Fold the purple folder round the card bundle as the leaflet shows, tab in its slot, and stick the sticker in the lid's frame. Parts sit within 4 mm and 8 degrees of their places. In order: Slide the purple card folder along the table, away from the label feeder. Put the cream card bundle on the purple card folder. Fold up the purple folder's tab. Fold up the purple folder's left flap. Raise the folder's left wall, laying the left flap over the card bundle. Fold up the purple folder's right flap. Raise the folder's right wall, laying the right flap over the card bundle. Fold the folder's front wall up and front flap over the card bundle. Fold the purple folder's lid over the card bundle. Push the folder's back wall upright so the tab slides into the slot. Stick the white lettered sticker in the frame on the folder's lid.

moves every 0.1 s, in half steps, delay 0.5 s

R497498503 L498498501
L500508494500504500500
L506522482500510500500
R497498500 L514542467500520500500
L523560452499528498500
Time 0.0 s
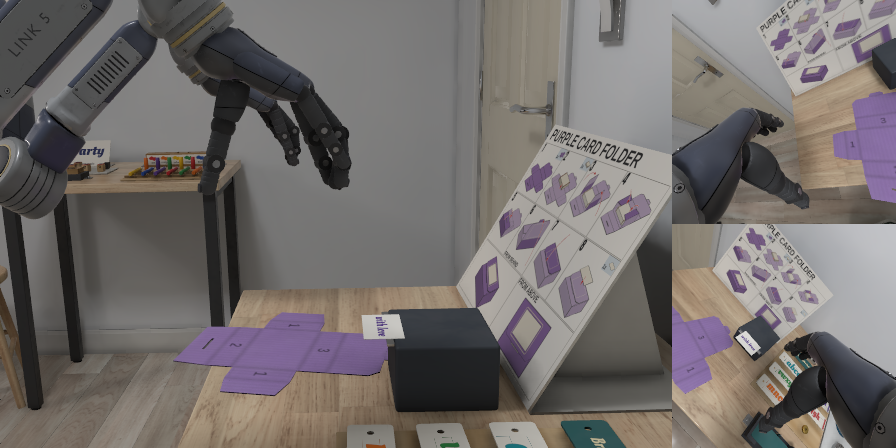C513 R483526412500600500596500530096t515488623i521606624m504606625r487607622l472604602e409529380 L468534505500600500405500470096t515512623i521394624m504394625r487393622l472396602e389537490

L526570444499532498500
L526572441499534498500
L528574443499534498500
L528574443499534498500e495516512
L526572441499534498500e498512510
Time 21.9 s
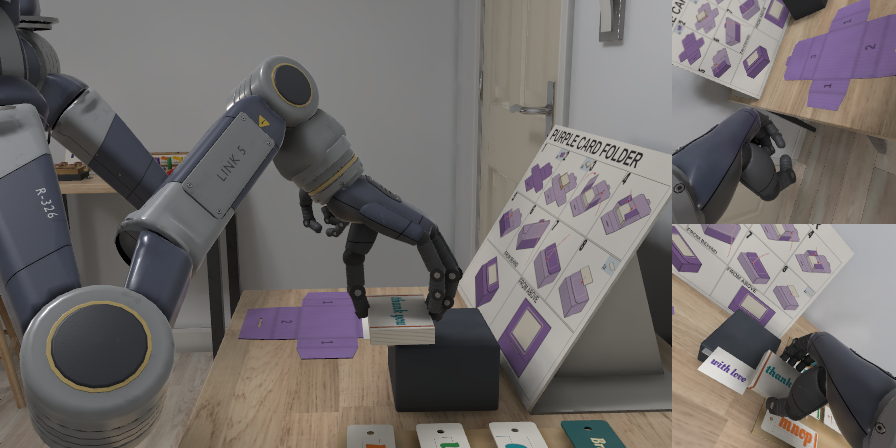C513 R513560421502600499600498502055t515512625i521582626m504582625r488581622l472578609e460549358 L493574547500599514423492563004t518467606i518440608m506456574r490460566l479461560e442552500

R472502600e529486593
R472502600e520484593
R470504601e513482593
R472512597t501523496i499488499e504486588
R475526589e493492576 L497500500
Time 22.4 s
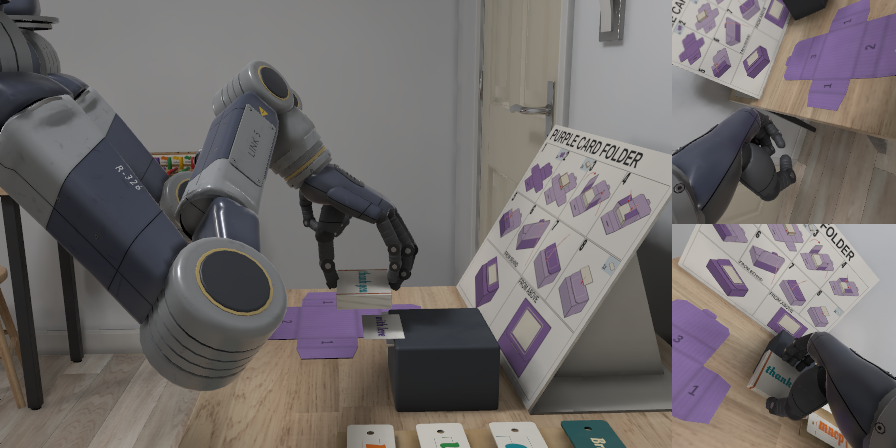C513 R505561449502600499600498501055t515512625i521582626m504582625r488581622l472578609e475547379 L493574547500599514423492563004t518467606i518440608m506456574r490460566l479461560e442552500

R481542574e486502558
R486558558e483510538
R491562542503500500500e484514524
R495552528
R497534515
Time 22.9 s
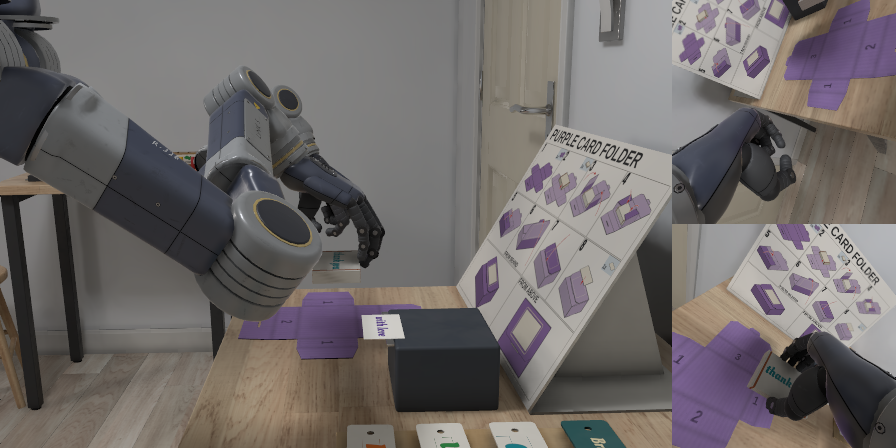C513 R497563476502600499600498501055t515512625i521582626m504582625r488581622l472578609e480542405 L493574547500599513423492563004t518467606i518440608m506456574r490460566l479461560e442552500

R498514504
hold
hold
hold
hold
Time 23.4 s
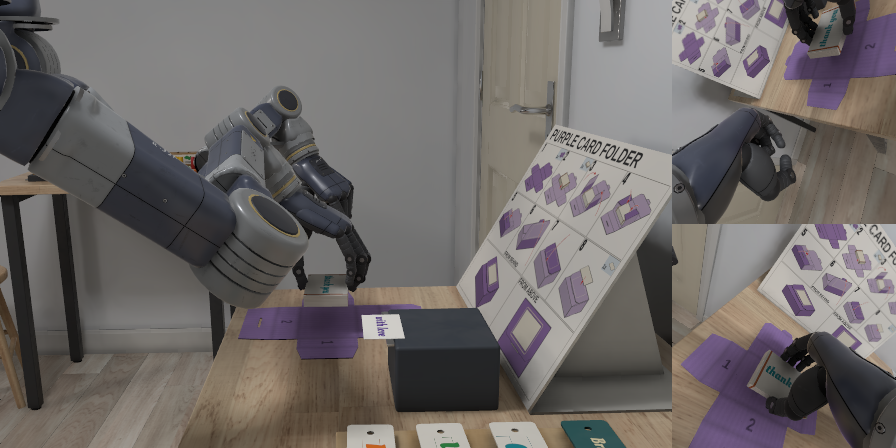C513 R494578492501600499600499500055t516512625i521582626m504582625r488581622l472578609e475545416 L493574547500599513423492563004t518467606i518440608m506456574r490460566l479461560e442552500

hold
R500500497
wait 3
R499510498499498498500
R499522498499496498500
R497526497500496500500
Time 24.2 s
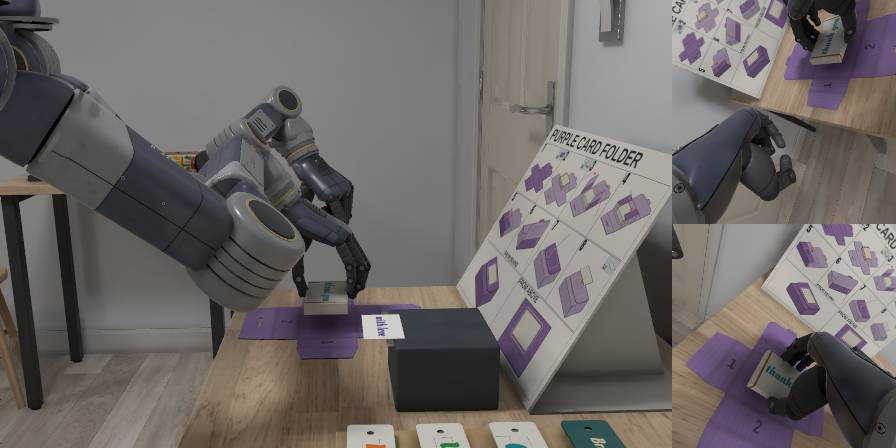C513 R494580492502600500600498501055t516512625i521582626m504582625r488581622l472578609e475545415 L493574547500599513423492563004t518467606i518440608m506456574r490460566l479461560e442552500

R497520497
R499516498
R499512498
R499508498
hold
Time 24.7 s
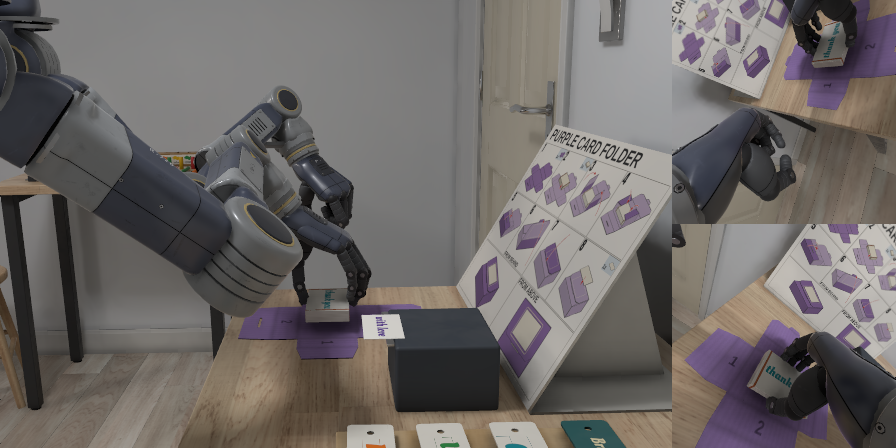C513 R494584492502600499600498503055t516512625i521582626m504582625r488581622l472578609e474547414 L493574547500599513423492563004t518467606i518440608m506456574r490460566l479461560e442552500

hold
R499500498500498500500t500517498i500491499m500495499r500497500
Rt500506500i500497500m500498500r500499500
Rt500499500i500501500m500501500r500501500l500501500
Rt500498500i500502500m500502500r500502500l500503500
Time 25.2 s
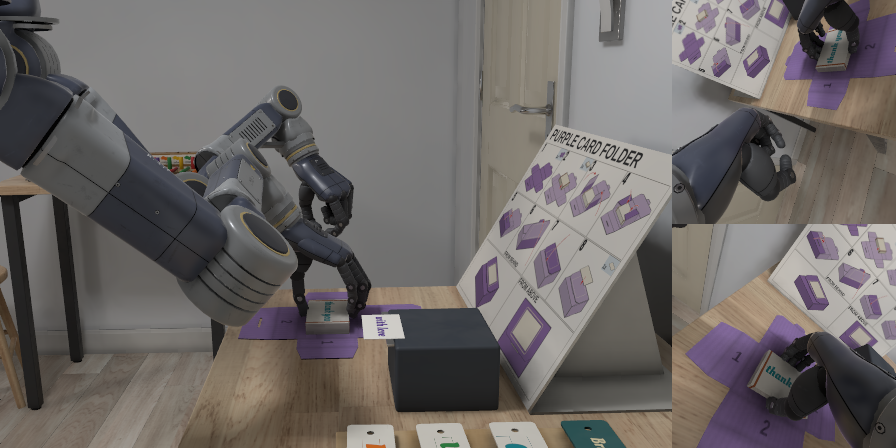C513 R494587492502600499600498503055t515512624i521582626m504582625r488581622l472578609e473548414 L493574547500599513423492563004t518467606i518440608m506456574r490460566l479461560e442552500

Rt500497500i500503500m500503500r500504500l500504500
Rt500496500i500504500m500504500r500505500l500505500
R499498498t500491500i500509500m500508500r500509500l500513498
Ri500506500
Rt499496500
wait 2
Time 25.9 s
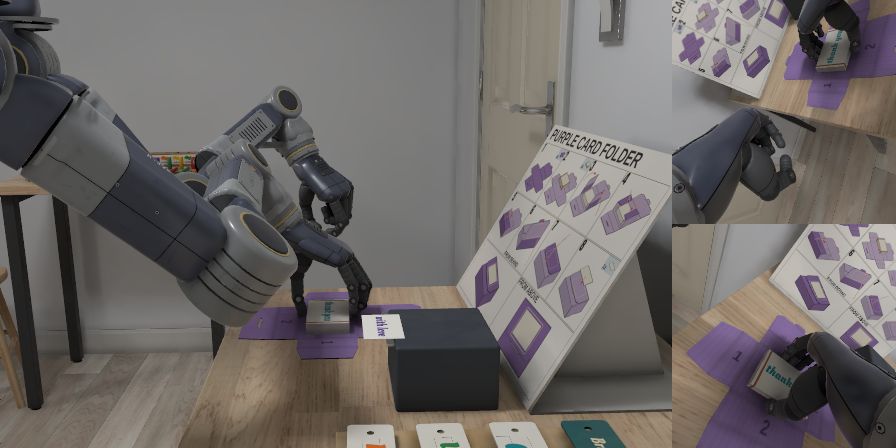C513 R494587492502600499600498504063t516508625i521586626m504585625r488586622l472583609e473548414 L493574547500599513423492563004t518467606i518440608m506456574r490460566l479461560e442552500

hold
R499494498
R499474498
R499452498e514480507
R499446498e516476510
R499452498e512480508
R499470498e508488506
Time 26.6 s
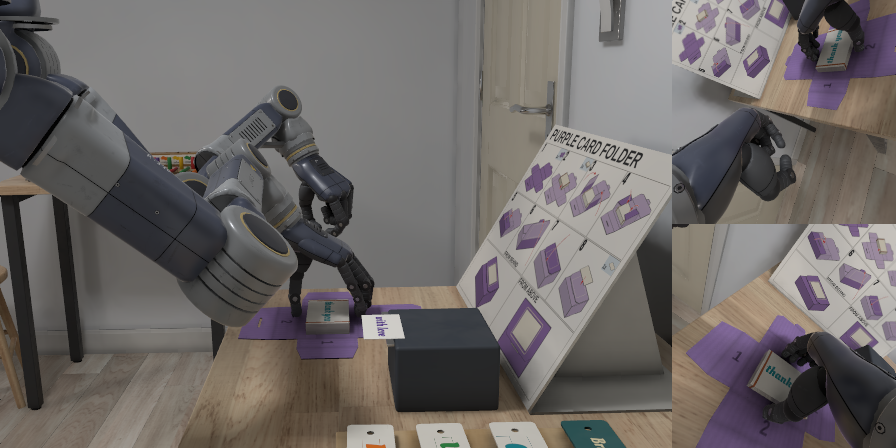C513 R494586492502600499600498504076t515501625i521592626m504592625r488593622l472594607e473548414 L493574547500599513423492563004t518467606i518440608m506456574r490460566l479461560e442552500

hold
hold
hold
R499496498 L499494498
R499482498e500484500 L499482498e500482500
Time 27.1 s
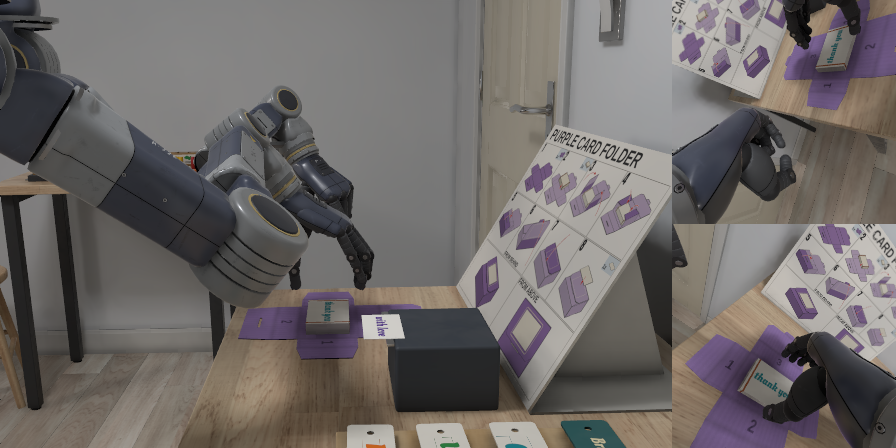C513 R494575492502600500600498504076t515501625i521592626m504592625r488593622l472594607e476544415 L493574547500599513423492563004t518467606i518440608m506456574r490460566l479461560e442552500

R499464498e500466500 L499464498e500464500
R499452498e500456500 L499452498e501454502
R499448498e501454502 L497446497e504454502
R499452498e501456502 L499452498e503456503
R499458498e500458500 L499458498e501458502
R499462498e499460498 L499462498e500460500
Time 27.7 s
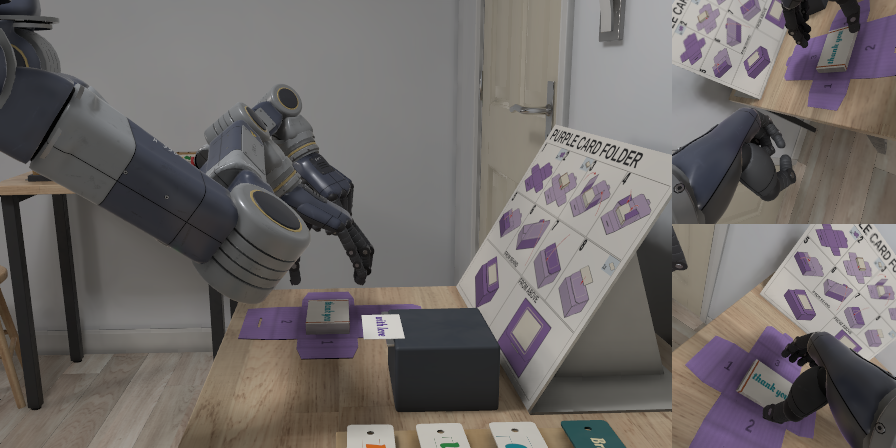C513 R495572492502600499600498504076t515501625i521592626m504592625r488593622l472594607e477540416 L493571547500599513423492563004t518467606i518440608m506456574r490460566l479461560e442548500

R499472498e497464497 L499470498e496462498
R497488497e497480497
hold
hold
R500496500
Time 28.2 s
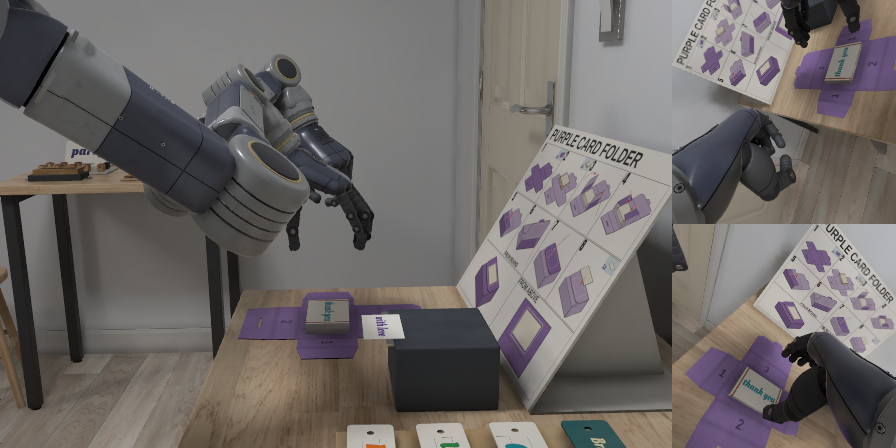C513 R495561492502600499600498504076t515501625i521592626m504592625r488593622l472594607e477530416 L493559547500599513423492563004t518467606i518440608m506456574r490460566l479461560e442538500

hold
B500501499
B499505493
B498512483
L497498500 B496521471
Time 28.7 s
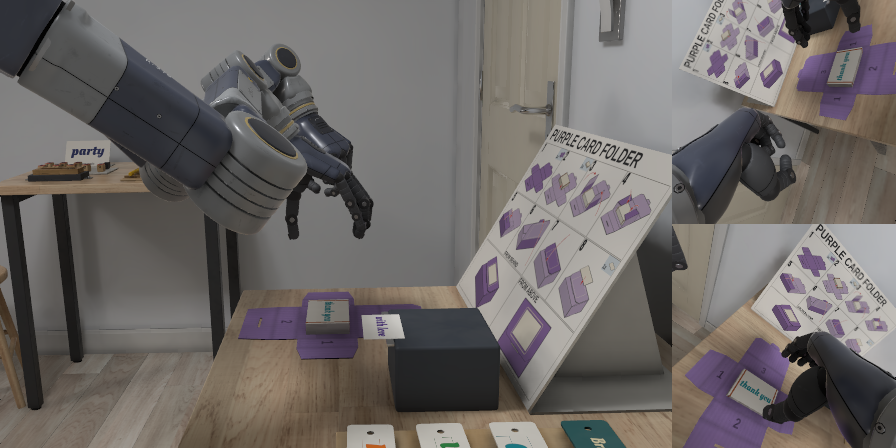C513 R494558492502600499600498504076t515501625i521592626m504592625r488593622l472594607e476526415 L493556547500599513423492563004t518467606i518440608m506456574r490460566l479461560e441534500

B495530460
B495537451
B494543442
B493548435
B493552429
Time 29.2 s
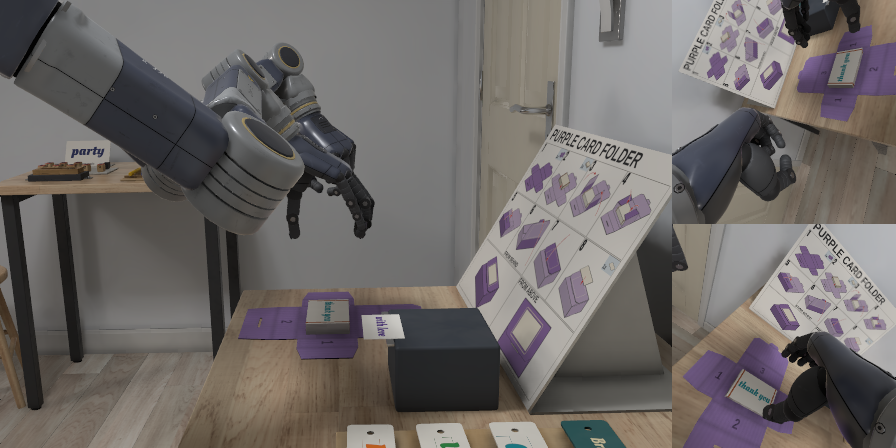C513 R495557491502600500600498501076t515501625i521592626m504592625r488593622l472594607e475525416 L494556546501599514424491565004t518467606i518440608m506456574r490460566l479461560e442534501

B494555425
B494557422
B493558422
B493556423
B494554426
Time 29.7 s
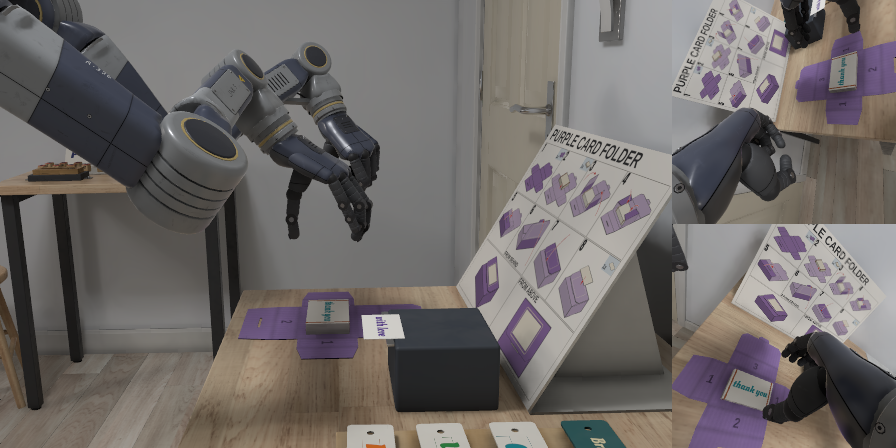C513 R494557488502600499598498479076t515501625i521592626m504592625r488593622l472594607e456525419 L506556542504599513441492580004t518467606i518440608m506456574r490460566l479461560e445534510

B494550431
B494545438
B494539446
B495533455
B496526465
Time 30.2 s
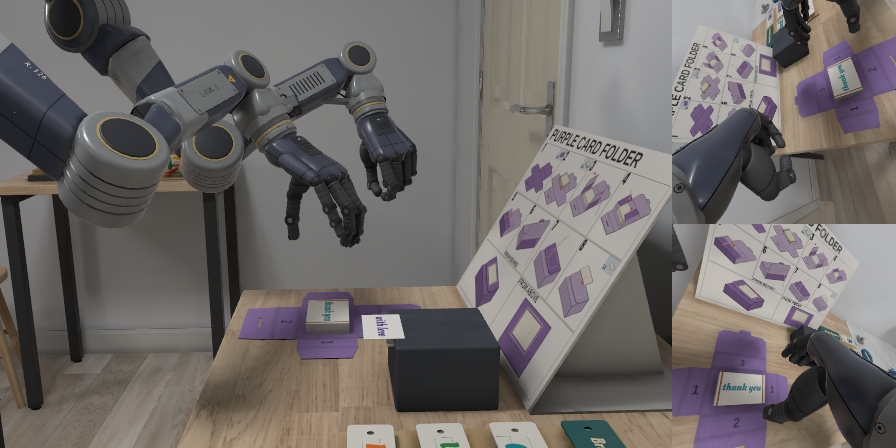C513 R493557484501600499589498454076t515501625i521592626m504592625r488593622l472594607e440525426 L519556533507599511464492593004t518467606i518440608m506456574r490460566l479461560e451534517

B497517476
B499508488
hold
hold
hold
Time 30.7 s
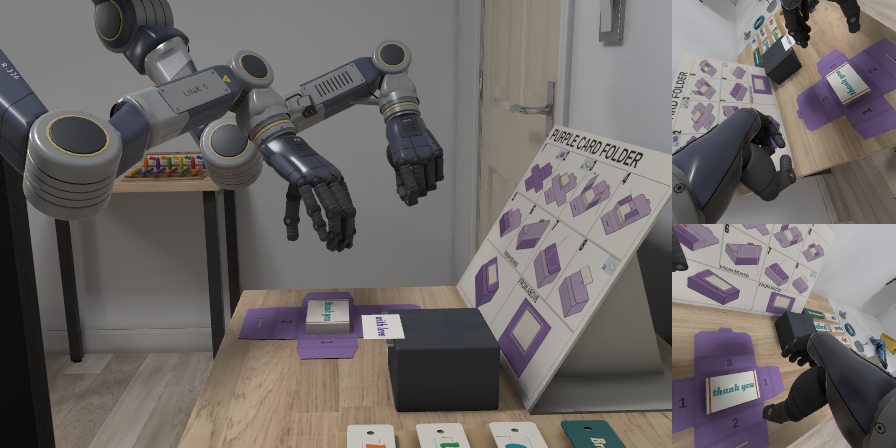C513 R491557480501600498576498435076t515501625i521592626m504592625r488593622l472594607e425525437 L528556522509599510486492599004t518467606i518440608m506456574r490460566l479461560e458534522

hold
hold
Rt500499500i499501500m500499500
Rt500496500i498505500m500484495r500492499l500498501
Rt500492499i496510499m501461479r500471490l502479503
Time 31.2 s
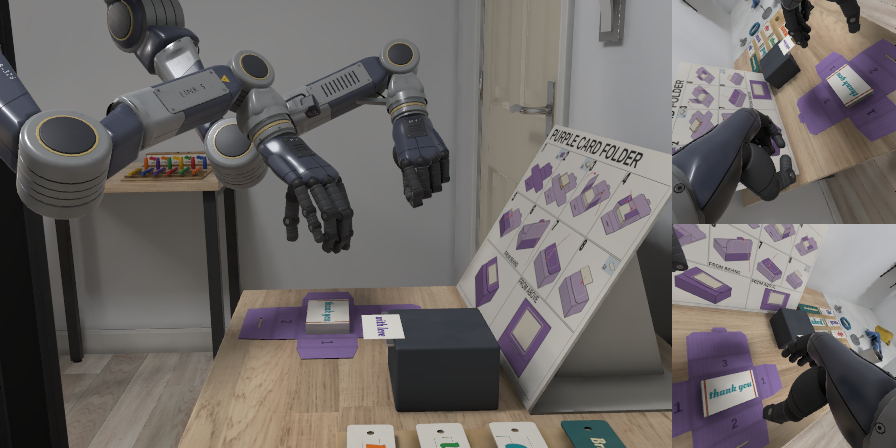C513 R491557479501600498574498432076t515501625i521592626m504592625r488593622l472594607e424525438 L529556520510599509490492599004t518467606i518440608m506456574r490460566l479461560e459534522

Rt500489498i495511498m501458461r501453468l506452490
Rt500491498i496508498m501473461r502460455l507449463
Rr502481459l504472452
Rm501497491r500496478l501494468
Rm501499494r501500492
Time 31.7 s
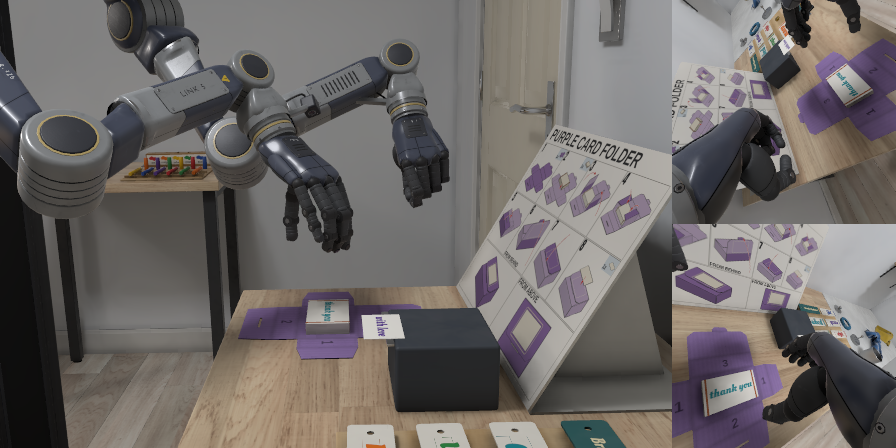C513 R491557480501600498574498432075t515498625i520596626m504580622r488586621l472592608e424525438 L529556520510599509489492599004t518467606i518440608m506456574r490460566l479461560e459534523

Rm500500495
Rr501500499l500500498
Rr500500499
R497500500500498500500t500515502i500486502l500501498 L497500497
R497502500500494500500t500518498i500482499 L498502494
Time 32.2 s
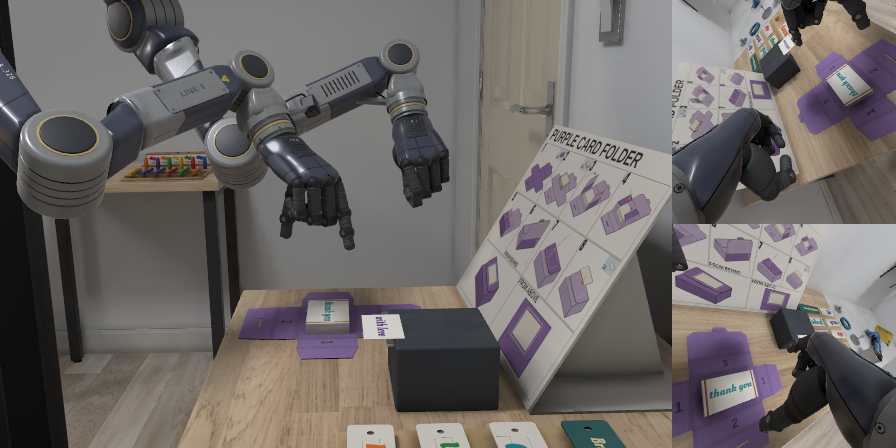C513 R491557480501600498574498432072t515488623i515606623m506544579r490540569l479538564e424525438 L529556520510599509490492599004t518467606i518440608m506456574r490460566l479461560e459534523

R497504500500488500500t500516495i500485496 L499504493500502497500
R499506498500480500500t500512487i500488485 L501506492
R498508501500474500500t501510486i501489485 L500508487499504496500
R498510501500468500500t502512489i502490489 L498510486499504496500
R498510501500466500500t502512494i502490496 L500512484500504494500
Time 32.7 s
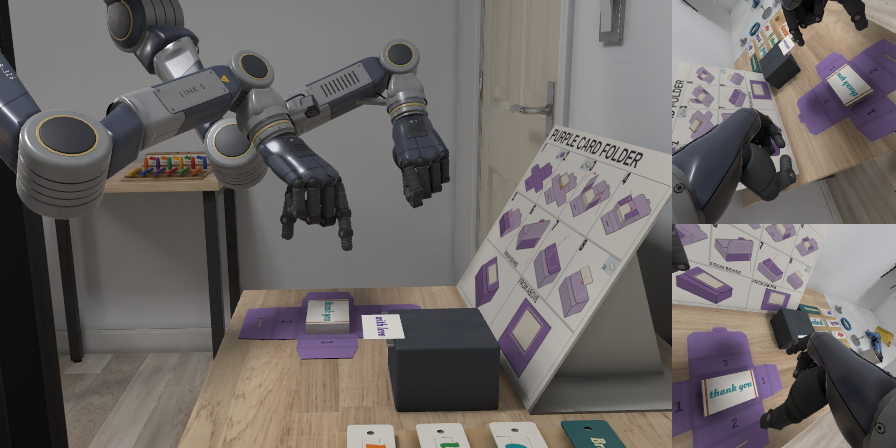C513 R491558480501600498575498434053t515501624i515592625m506544574r490540566l479539560e424526438 L529556519510599509490492599004t518467606i518440608m506456574r490460566l479461560e459534522

R500512500500466500500t501509498i501489499 L501514483500504494500
R501512502502466499500t501509499i501488500e480500470 L500516482499504496500
R500510503502464499500t500506500i501489500 L501516483499504496500
R500510500500464500500t500505500i500495500 L501516483500504494500
R500512500500466500500t500506500i500496500 L502514480499504493500
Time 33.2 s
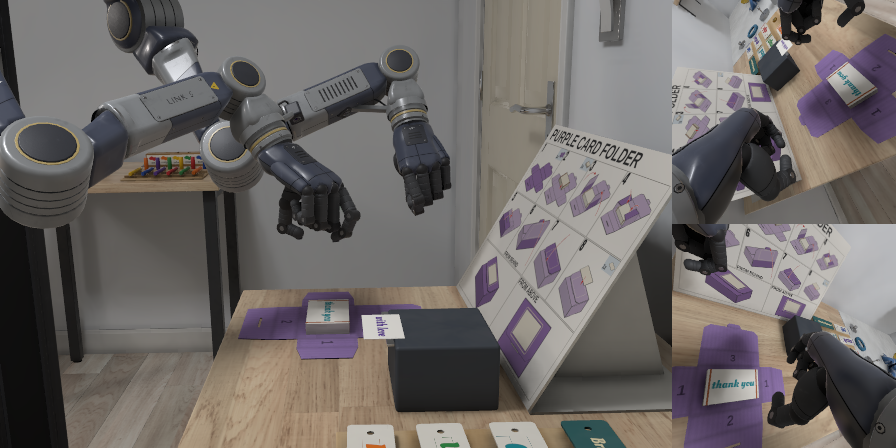C513 R491560480501600498589498455023t517521607i517573608m506544574r490540566l479539560e420527432 L530559516514599509492492599004t518467606i518440608m506456574r490460566l479461560e457535522

R498512501500466500500t500501500i500499500 L500514482499504493500
R498510501500466500500t500499499i501494498m500500499r500500498l500500498 L501516483500504494500
R500510500500466500500t500502500i500499500m500500501r500500499l500500499 L503516482500504494500
R501512502500464500500t500501499i500499499m500500501e489490478 L500516482499506496500
R501512502503464500500t501506498i501496498m500500498r500500499l500500499e490486479 L500514482498506494500
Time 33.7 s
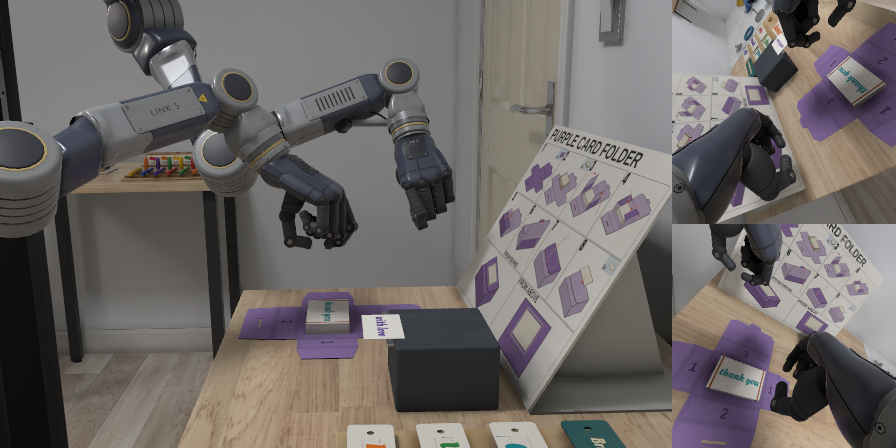C513 R492563480501600498599499483007t517530606i518560608m506543574r490540566l479539560e415527426 L531563512518598508496492600004t518467606i518440608m506456574r490460566l479461560e455537522

R500510500503466500500t501500500i500499500m500501500r500500501l500500501 L501514483499504493500
R498512501500466500500t500503499i500497499m500500499r500500499l501500499 L501516483500504494500
R498512501500466500500t499500501i499503501m500500502r500500501l501500501 L501516483499504496500
R500510503500464500500 L503514482499504496500
R501512502500464500500l500500501 L500516482500504494500
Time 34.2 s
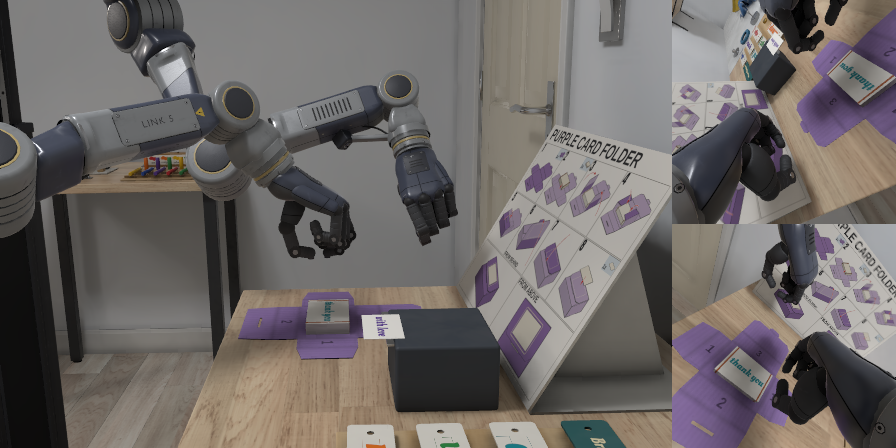C513 R493567480501600499599499516002t517533606i518558607m506543574r490540565l478539559e411527421 L532568506523597507500493600004t518467606i518440608m506456574r490460566l479461560e452538522

R501512502500466500500i500501501 L500516482499504493500
R498510501500466500500 L501516483499506493500
R498510501500464500500 L501514483500506494500
R501512502500464500500e515488503 L501514483499504496500
R501512502500466500500 L503516485499504496500
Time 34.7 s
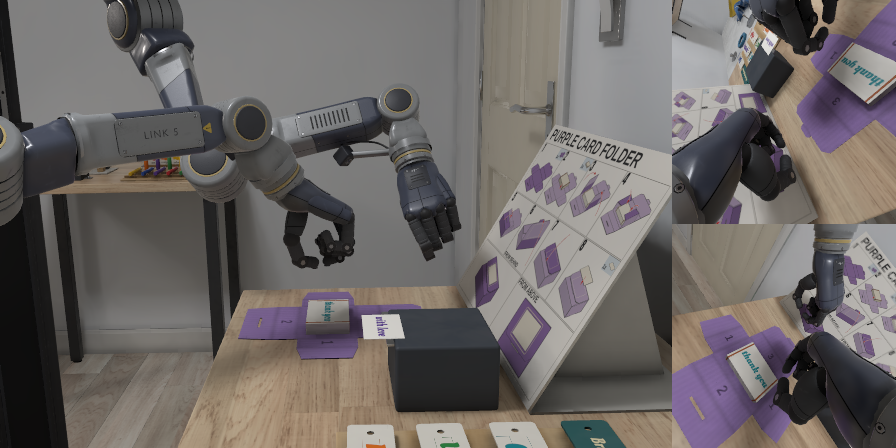C513 R493570481501600499588499548000t517536606i518558607m506543574r490540566l479539559e410524418 L533572501528596506503493600004t518467606i518440608m506456574r490460566l479461560e450539522

R500512503500466500500 L502516487499502496500
R500510503500464500500 L501514489499502496500
R500510503500464500500 L499514490
R500510500500466500500 L501514492500500497500
R500512500500466500500 L501514492500500497500
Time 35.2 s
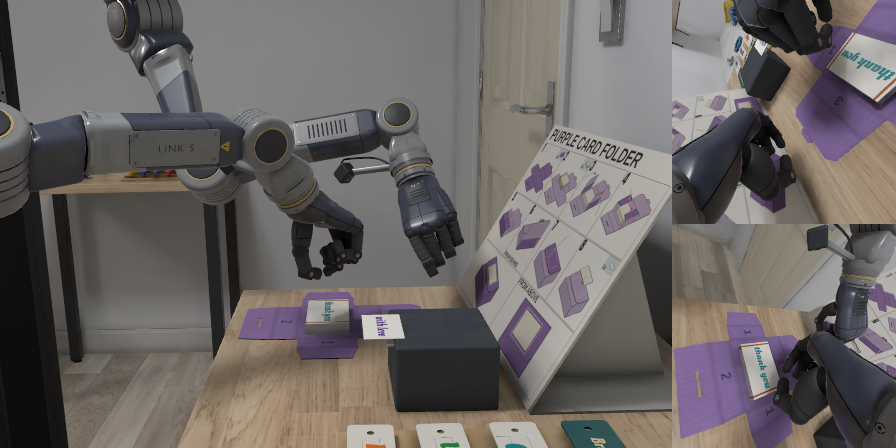C513 R494574481501600500566500576001t517535606i519558608m506543575r490540566l479539560e413521418 L534577496533594504508493599004t518467606i518440608m506456574r490460566l479461560e449540523

R500512503500466500500 L501516492500500497500
R500510503500466500500 L501516492
R500508503500472500500 L502512493500500497500
R498506501500480500500 L502510493e500496494
R498504501500488500500 L500510494499500498500e500496494
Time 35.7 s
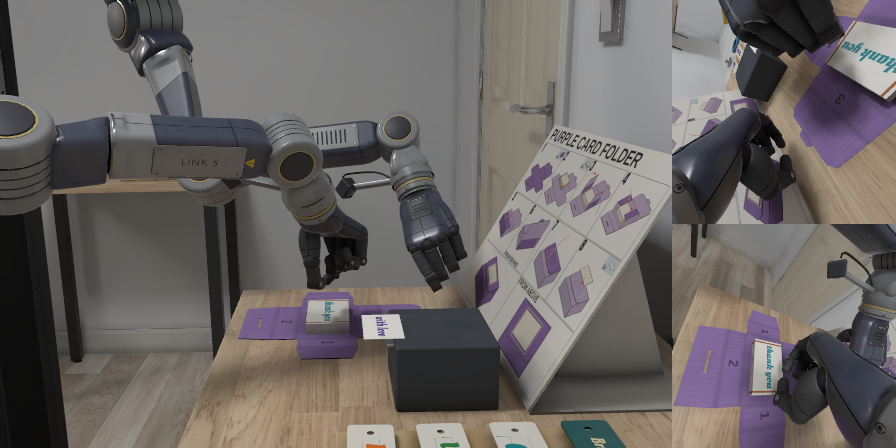C513 R494577481500600500541500591001t517535606i519558608m506543575r490540566l479539560e417520421 L535581493536593504508493599004t518467606i518440608m506456574r490460566l479461560e448541523

R500500500500492500500 L499506496499500498500e502498496
R499510498 L499506498
R497530500e505504509 L498506501
R496538501 L498508501
R498532501 L498510501
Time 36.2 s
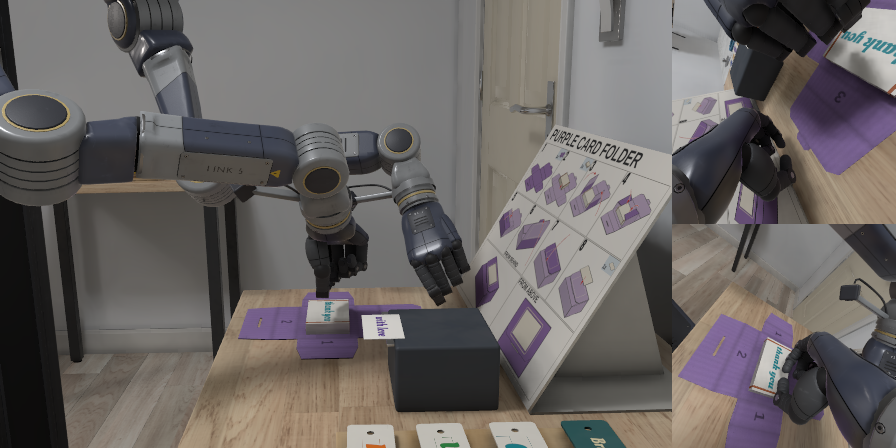C513 R494580482500600501516499599001t517535606i519558608m506543575r490540566l479539560e423519428 L536586491537593503508493599004t518467606i518440608m506456574r490460566l479461560e447541522

R498524501 L498508501
R497520500 L498508501
R497514500 L497506500
hold
hold
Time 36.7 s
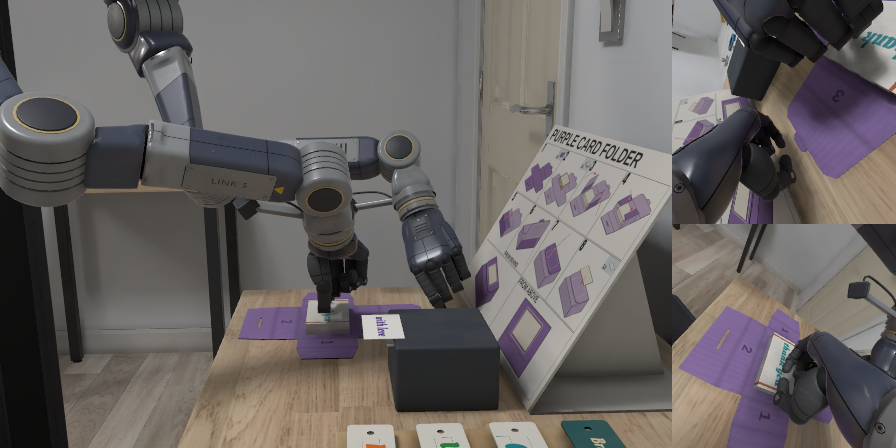C513 R494586482500600500514500599001t517535606i519558608m506543575r490540566l479539560e424520429 L536588491538593503508493599004t518467606i518440608m506456574r490460566l479461560e447541522

Rt501500501i499501502
Ri499502502
hold
hold
Ri499502503 L499498498
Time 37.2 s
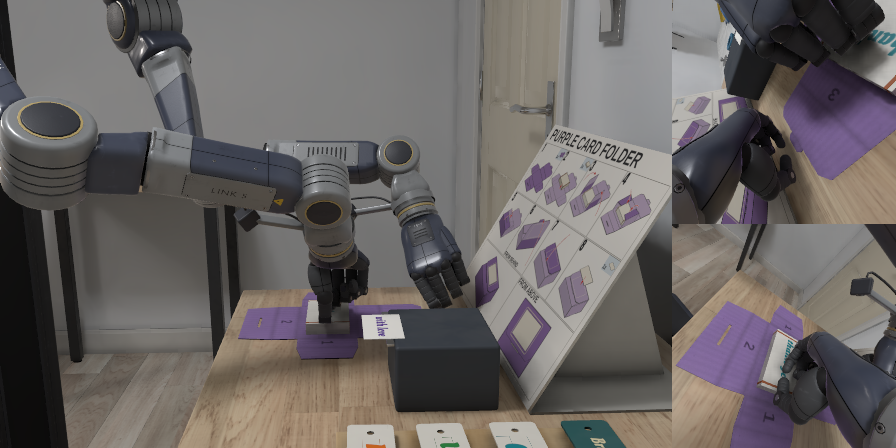C513 R495589482500600501514499599000t517535606i519558607m506543575r490540566l479539560e424522431 L536590491538593503508493599004t518467606i518440608m506456574r490460566l479461560e447542523

Rt501499502
hold
Ri499503503 L500498500
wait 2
R496516498t501498501 L498506501
R496520498i499504503 L497510500
L496514501
Rt501498502 L497512500
L494508500
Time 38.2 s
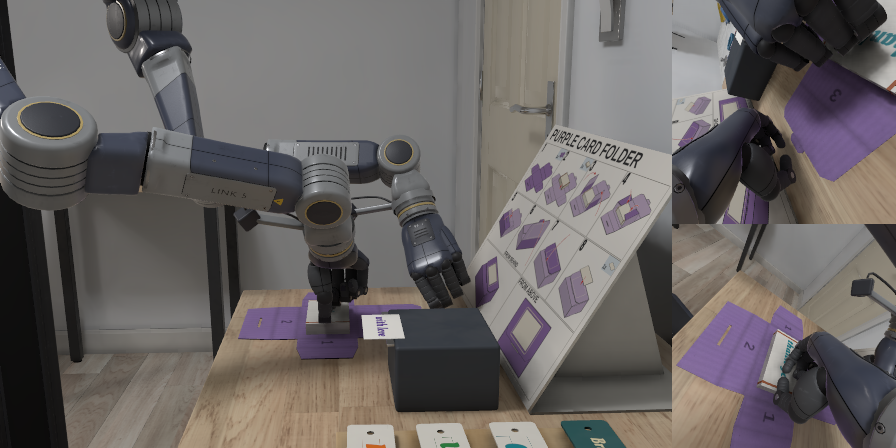C513 R494589482500600501514499599000t517536606i518558607m506543575r490540566l479539560e424522431 L536589490538593503508493599004t518467606i518440608m506456574r490460566l479461560e447541523

Ri498505504 L493502501
Ri498505505 L490502501i500499500
Rt501498503 L490502501500500500500
Ri498506505
hold
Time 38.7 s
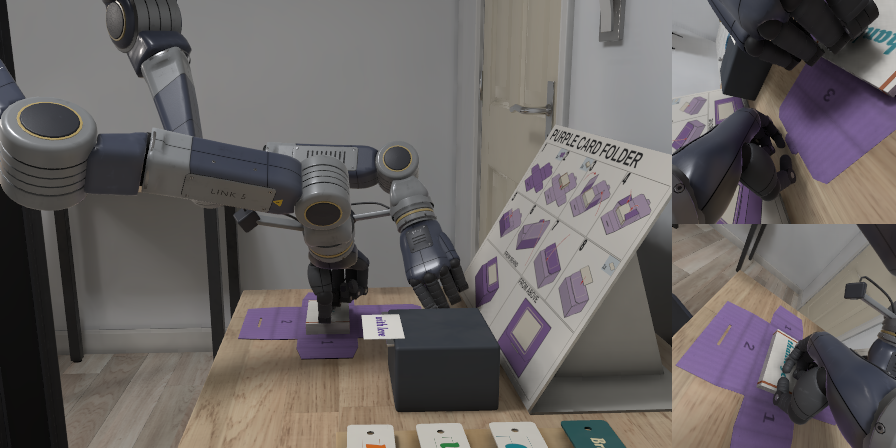C513 R495589482500600501514498599000t518536606i519558607m506543575r490540566l479539560e424522431 L535592490538593503508493599004t518467606i518440608m506456574r490460566l479461560e447542523

Rt501497503 L493498498
L493494498
Ri498507505 L490492498
L490492498
R497520497497500500500i498507506 L487494498
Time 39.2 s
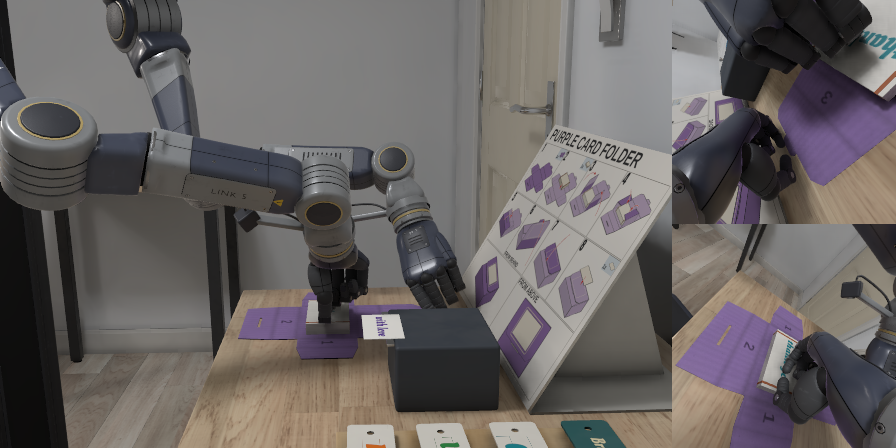C513 R495589482500600501514498599000t518536606i519557607m506543575r490540566l479539560e424522431 L535592491538592503508493599004t518467606i518439608m506456574r490460566l479461560e445543524

L486496499
Ri498508506 L486500499
L490502501
L503502500
Ri497509506 L516502500500500503500
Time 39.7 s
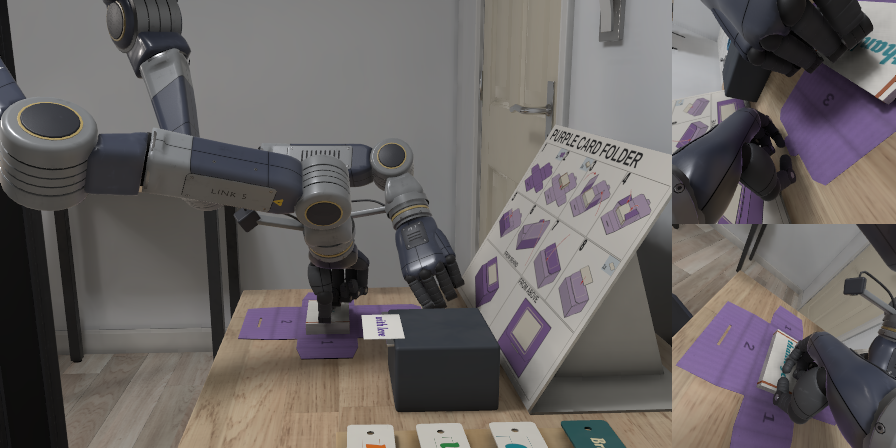C513 R495589482500600501514499599000t518536606i519558607m506543575r490540566l479539560e424522431 L534590491538592503508493599004t518467606i518439608m506456574r490460566l479461560e445543524

Rt500496503 L521506500501500504500
L520508502501500504500
L511510501
Rt501496503 L503514500
Ri497510506 L493510501
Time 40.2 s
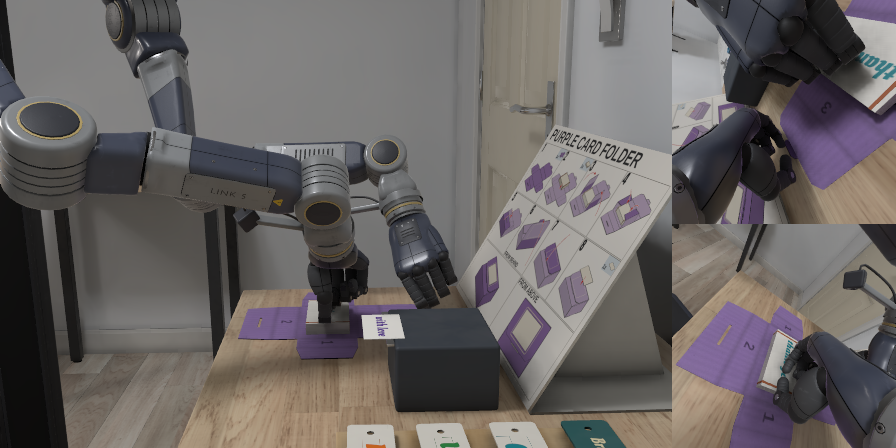C513 R495589482501600502513498599000t518536606i519558607m506543575r490540566l479539560e424522431 L532589490538593503508493599004t518467606i518440607m506456574r490460566l479461560e445543523

L488504502
L486502499
L486502499
Ri497511506 L486502502
Rt501495502 L486502502501500502500
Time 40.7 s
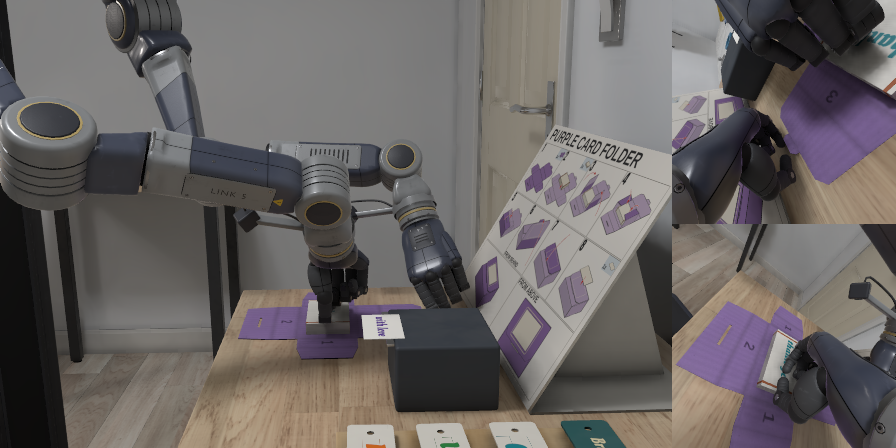C513 R495589482501600502513498599000t518536606i518558607m506543575r490540566l479539560e424522431 L535592490535594503508493599004t518467606i518439608m506456574r490460566l479461560e448541523

Li500501500
L494502500
Rt499497501i498506504 L496496501
Rt499502499i500499500m500500499r500500499l500500499 L496492501
Rt500505498i501495498m500500497r500500497l500500497 L494484500e499494493
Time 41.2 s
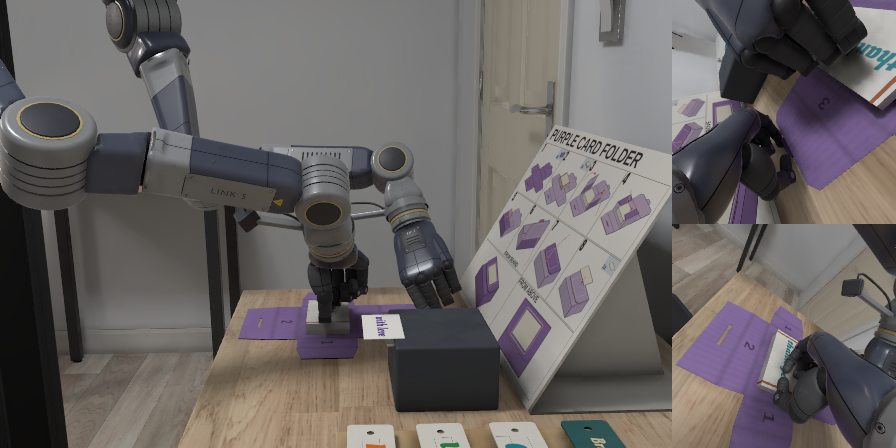C513 R495589482501600502513498599000t518536606i518558607m506543575r490540566l479539560e424522431 L532592490536593503508493599004t518467606i518439608m506456574r490460566l479461560e445543524

R495520497t500508497i501493497l501500497 L494476500e499494490
Ri501493498m500500497r500500497l501501497 L489468499500500503500
Ri500497500m500500497r500500497l501501497 L484464500501500507500
Rt500501501i500499502m500500497r500500497 L477464498500500516500
Rt500499502i499501503m500500497r500500497l500500498 L473466499501500523500i501502498
